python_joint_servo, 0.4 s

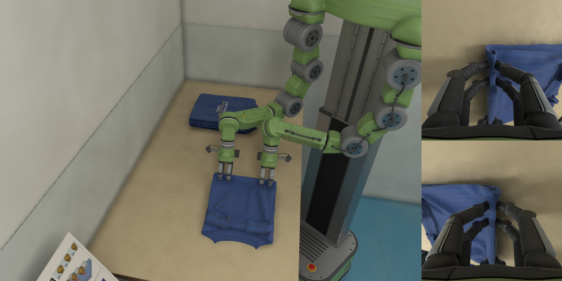R joints 12 -20 32 84 156 107 -83, 444 -231 45, 18 14 -97, -77 -60 -23, 4, tips 18 -9 146, 18 11 146, -18 10 146, -18 -10 147. L joints -57 -3 21 80 125 122 51, 336 -92 45, 18 13 -97, 77 60 22, 3, tips 18 9 146, 18 -11 145, -18 -10 146, -18 11 146. Torso joints 796. Base. Camera 1266 577 1130, -53 -58 -61, -74 67 1
right.servo_j([0.210, -0.343, 0.566, 1.473, 2.721, 1.871, -1.457])
right.gripper.move(0.004)
right.move_thumb(0.018, -0.009, 0.146)
right.move_index(0.018, 0.011, 0.146)
right.move_middle(-0.018, 0.010, 0.146)
right.move_ring(-0.018, -0.010, 0.147)
left.servo_j([-0.996, -0.058, 0.375, 1.389, 2.181, 2.124, 0.894])
left.gripper.move(0.003)
left.move_thumb(0.018, 0.009, 0.146)
left.move_index(0.018, -0.011, 0.145)
left.move_middle(-0.018, -0.010, 0.146)
left.move_ring(-0.018, 0.011, 0.146)
torso.move(0.796)
base.move(0.000, 0.000, 0.000)

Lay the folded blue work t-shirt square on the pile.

right.servo_j([0.208, -0.336, 0.555, 1.469, 2.725, 1.860, -1.451])
right.gripper.move(0.001)
right.move_thumb(0.018, 0.017, 0.131)
right.move_index(0.018, -0.024, 0.123)
right.move_middle(-0.018, -0.026, 0.122)
right.move_ring(-0.018, 0.028, 0.121)
left.servo_j([-0.997, -0.055, 0.366, 1.384, 2.192, 2.108, 0.906])
left.gripper.move(0.000)
left.move_thumb(0.018, -0.016, 0.131)
left.move_index(0.018, 0.023, 0.124)
left.move_middle(-0.018, 0.026, 0.123)
left.move_ring(-0.018, -0.024, 0.124)
torso.move(0.836)
